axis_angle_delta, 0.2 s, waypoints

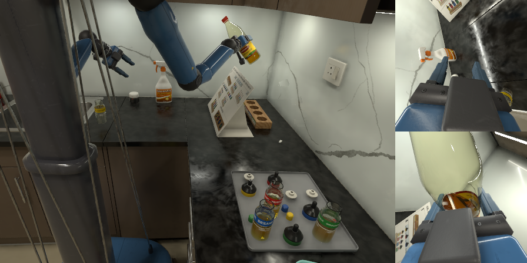R 713 -609 414, 89 -46 -4, -31 -66 68, 77. L 527 -22 290, 42 -61 -67, -65 31 -70, 60. Base. Camera -675 -368 616, 88 -1 -48, 1 -100 5

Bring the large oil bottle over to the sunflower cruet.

right position: 1.5 2.7 0.6; rotation: -0.24 -0.12 0.96 3.6; gripper: 7.3
left position: -0.1 0.1 0.1; rotation: -0.42 0.72 0.56 0.6
base: 0.0 0.0 0.0
